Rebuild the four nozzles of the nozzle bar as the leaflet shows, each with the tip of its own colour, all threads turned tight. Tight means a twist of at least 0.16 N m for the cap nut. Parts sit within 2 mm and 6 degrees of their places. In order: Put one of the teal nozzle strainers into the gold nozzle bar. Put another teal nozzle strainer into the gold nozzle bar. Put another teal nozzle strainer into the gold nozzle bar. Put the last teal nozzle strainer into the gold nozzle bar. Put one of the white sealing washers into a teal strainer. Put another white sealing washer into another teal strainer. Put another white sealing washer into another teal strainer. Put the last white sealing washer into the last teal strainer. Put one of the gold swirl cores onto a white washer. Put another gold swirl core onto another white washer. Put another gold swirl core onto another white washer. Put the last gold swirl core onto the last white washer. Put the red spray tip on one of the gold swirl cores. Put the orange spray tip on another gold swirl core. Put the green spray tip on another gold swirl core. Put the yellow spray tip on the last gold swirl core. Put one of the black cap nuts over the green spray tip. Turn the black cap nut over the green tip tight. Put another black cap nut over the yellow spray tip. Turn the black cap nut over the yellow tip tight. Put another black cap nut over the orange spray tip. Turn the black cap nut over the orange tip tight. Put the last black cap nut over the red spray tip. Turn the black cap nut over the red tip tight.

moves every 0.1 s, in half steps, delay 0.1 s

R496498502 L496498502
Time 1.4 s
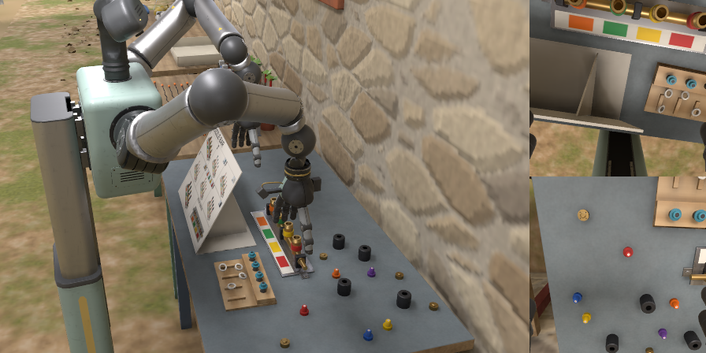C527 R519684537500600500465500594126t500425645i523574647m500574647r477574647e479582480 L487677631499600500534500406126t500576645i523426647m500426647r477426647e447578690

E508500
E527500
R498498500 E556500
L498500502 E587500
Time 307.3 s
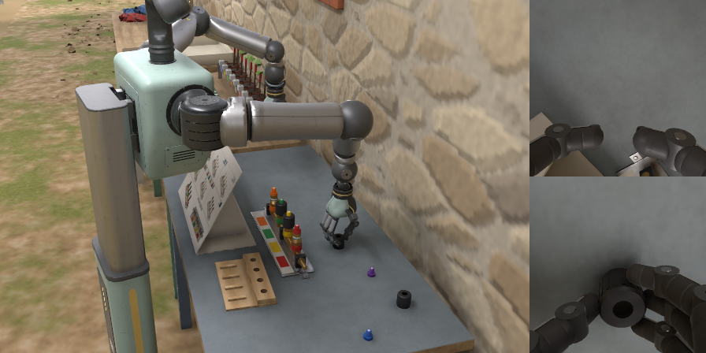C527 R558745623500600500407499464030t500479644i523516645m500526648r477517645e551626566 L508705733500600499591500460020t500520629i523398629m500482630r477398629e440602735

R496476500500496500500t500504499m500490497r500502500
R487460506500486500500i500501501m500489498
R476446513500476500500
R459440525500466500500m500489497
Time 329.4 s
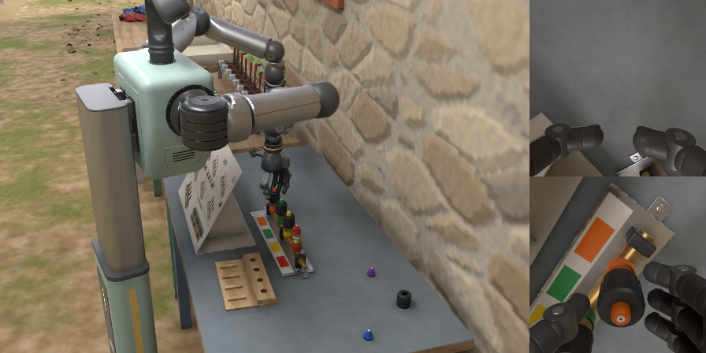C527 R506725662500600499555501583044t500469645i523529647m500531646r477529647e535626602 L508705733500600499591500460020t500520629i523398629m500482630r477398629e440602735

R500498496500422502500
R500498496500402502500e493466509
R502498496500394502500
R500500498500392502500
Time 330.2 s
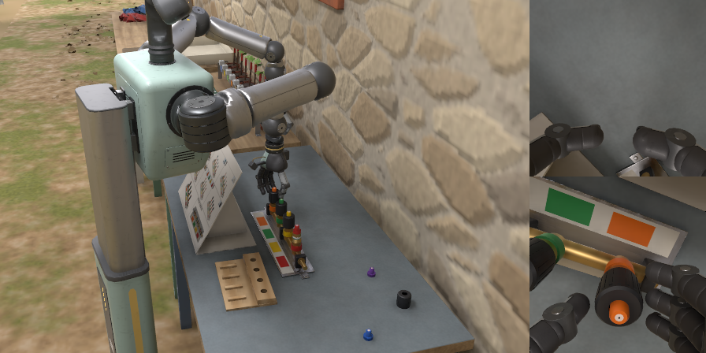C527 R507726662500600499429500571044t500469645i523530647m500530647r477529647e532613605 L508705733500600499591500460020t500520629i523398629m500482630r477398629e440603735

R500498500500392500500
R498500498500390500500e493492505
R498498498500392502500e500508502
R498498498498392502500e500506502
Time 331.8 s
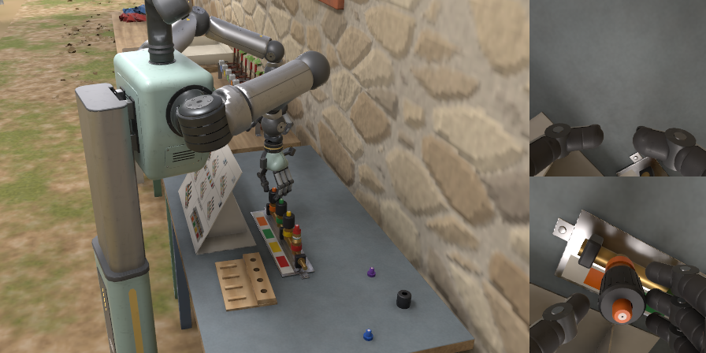C527 R506725663500600499580500440044t500469645i523530647m500530647r477529647e528608608 L508705733500600499591500460020t500520629i523398629m500482630r477398629e440602735

R499498494500408500500e496496503
R499498496500428500500e502504498
R499498496500458502500
R500498498500484500500
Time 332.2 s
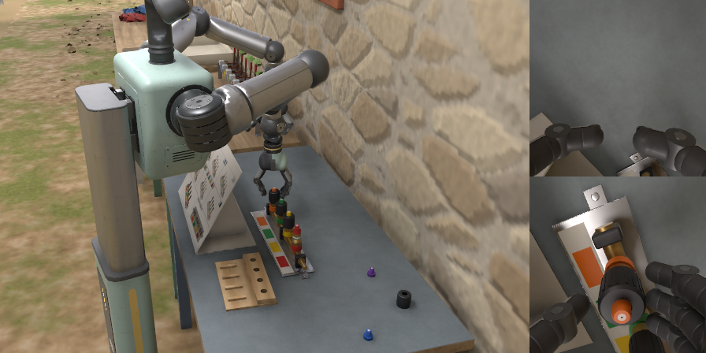C527 R506725662500600499600500505044t500469645i523530647m500530647r477529647e528607608 L508705733500600499591500460020t500520629i523398629m500482630r477398629e440602735

hold
R498498498t500501500i500499500m500498500r500499500
Rt500505500i500495500m500495500r500495500
Rt500508500i500492500m500491500r500492500
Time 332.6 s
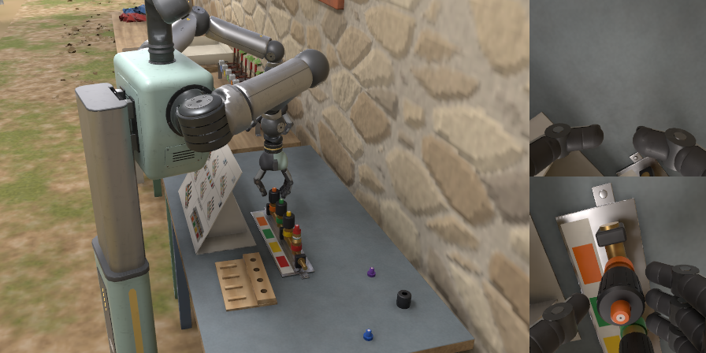C527 R506725662501600499599500512043t500469645i523530647m500529647r477529647e528607608 L508705733500600499591500460020t500520629i523398629m500482630r477398629e440602735

Rt500511500i500489500m500489500r500489500
Rt500501500i500500499m500499499r500500499
Rt500506498i500499499m500496498r500499499
Rt500514494i500496498m500491496r500496498
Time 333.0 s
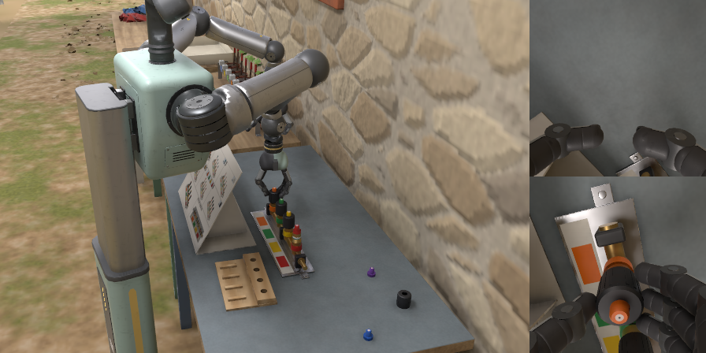C527 R506725662501600499599499511033t500475645i523522646m500526647r477522646e528607608 L508705733500600499591500460020t500520629i523398629m500482630r477398629e440602735

Rt500523490i500490497m500486496r500490497
Rt500520491
Rt500521492i500490498m500480495r500490498
Rm500478494
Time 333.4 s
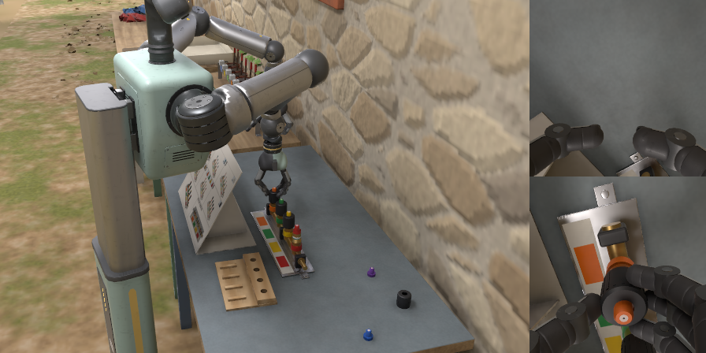C527 R506726662501600499599500512029t500480643i523515643m500527647r477515644e528607608 L508705733500600499591500460020t500520629i523398629m500482630r477398629e440602735

Rt500520492m500476493r500494499
Rt500521491i500496499
R502498498500504500500m500476493
R500498498500524500500
R500498498502550500500
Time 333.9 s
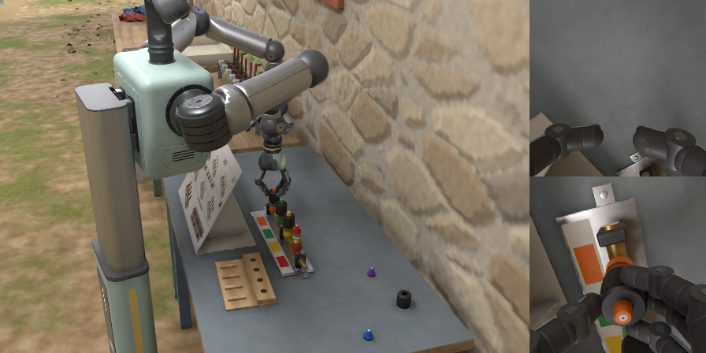C527 R506725662501600499600499508029t500480643i523512644m500527647r477512644e528607608 L508705733500600499591500460020t500520629i523398629m500482630r477398629e440602735

R500498498502576500500
R500498498500594498500
R500498498500602498500
R500498498502606498500
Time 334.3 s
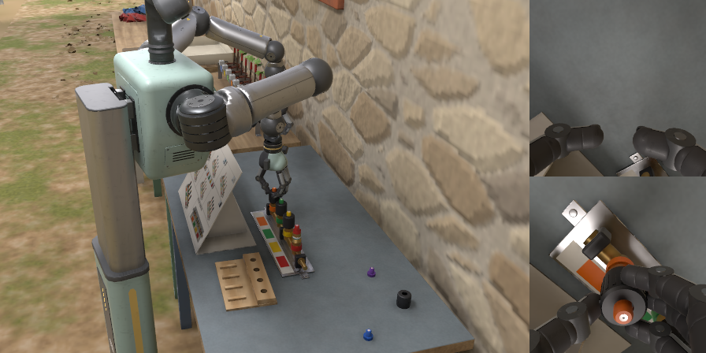C527 R506725663501600499587499450029t500481643i523512644m500527647r477512644e530612606 L508705733500600499591500460020t500520629i523398629m500482630r477398629e440602735

R500498498502606498500
R500496496502604500500t500520492
R500496496502604500500
R499498496500606498500e502518500
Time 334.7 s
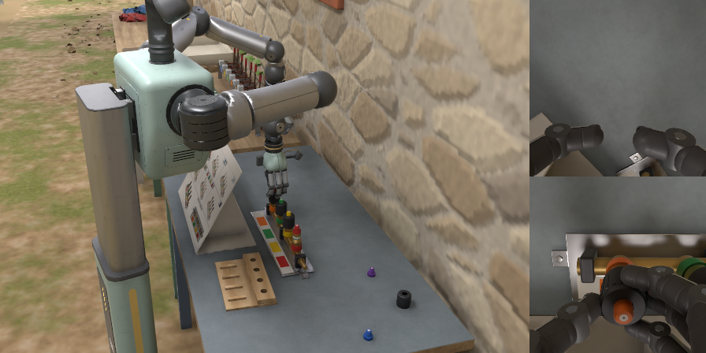C527 R507726663500600500525500403029t500480644i523512644m500526647r477511644e533620604 L508705733500600499591500460020t500520629i523398629m500482630r477398629e440602735

R499498496500606498500e498508502 Le506504499
R497496496500606498500e498500502 Le506502499
R497496496502606498500e502504502
R497498496502606498500t500519492i500498499m500478493r500498499e500498502
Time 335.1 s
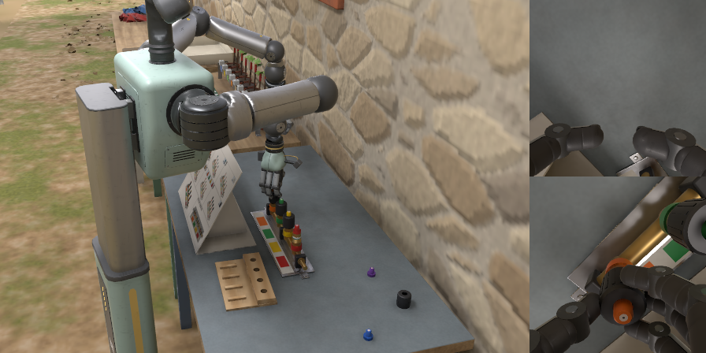C527 R507726663501600499447499415029t500480644i523511644m500526647r477511644e534622603 L508705733500600499591500460020t500520629i523398629m500482630r477398629e440602735

R497498496502606500500i500499499e500500500 Le506504499
R495496495502604500500r500499499e498496502 Le506504499
R495496495500598498500
R494496497500586498500e497498506
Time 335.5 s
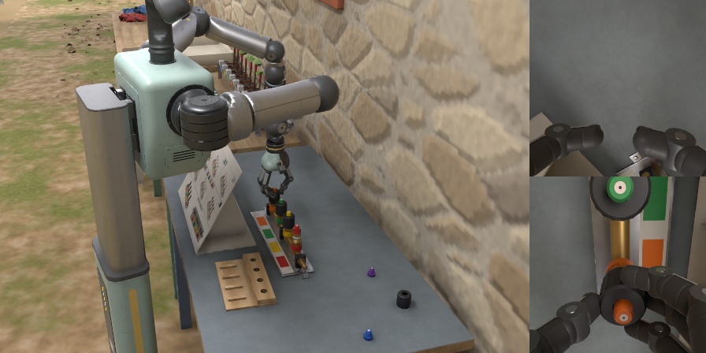C527 R508726662500600499403500478029t500480644i523512643m500526647r477511644e534622602 L508705733500600499591500460020t500520629i523398629m500482630r477398629e440603735

R494496497502572498500
R492496497502560498500e500502502
R494496499502552500500e500500502
R494496499500550500500e497494508
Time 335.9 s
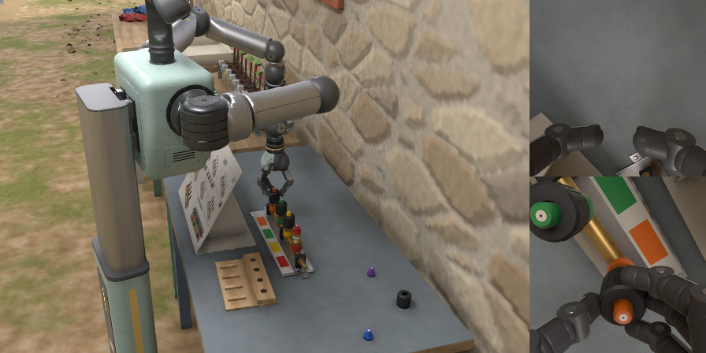C527 R508726662500600499405501530029t500480644i523511643m500526647r477511643e534622602 L508705733500600499591500460020t500520629i523398629m500482630r477398629e440603735

R494496499500550500500
R494496499502550498500e500504502
R494496499502550498500
R494496499500550498500e495492507 Le508500497
